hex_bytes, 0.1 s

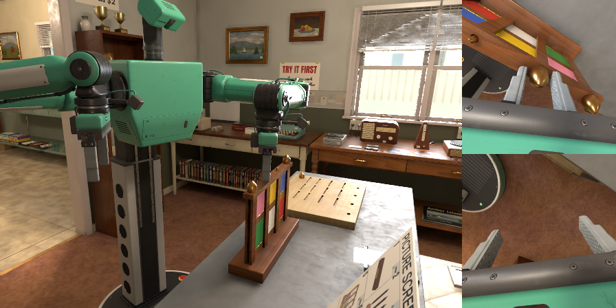R -289 207 671, 0 100 0, 20 0 -98, 110. L 100 273 836, -1 100 0, -10 0 -100, 35. Base. Camera 527, 0 25 97, 100 -1 0

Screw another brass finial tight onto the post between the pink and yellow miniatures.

8008008008008008000008008008007FC80056FAFA800800800
